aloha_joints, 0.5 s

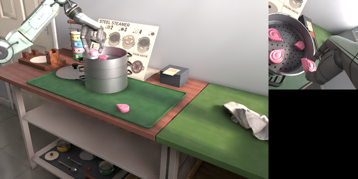R joints 36 18 113 -27 -98 4, 465 -392 222, -26 -17 -95, 54 -84 0, 20, tips 20 29 149, 20 82 150, 8 54 77, -14 52 68. Torso joints 762. Camera -498 -1016 558, 83 36 -43, 40 -92 1
[0.623, 0.316, 1.969, -0.472, -1.712, 0.069, 0.17, 0.020, 0.029, 0.149, 0.020, 0.082, 0.150, 0.008, 0.054, 0.077, -0.014, 0.052, 0.068, 0.762]

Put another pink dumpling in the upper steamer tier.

[0.557, 0.390, 1.691, -0.612, -1.667, 0.383, 0.03, 0.020, 0.036, 0.148, 0.021, 0.075, 0.149, 0.008, 0.054, 0.076, -0.014, 0.052, 0.068, 0.763]
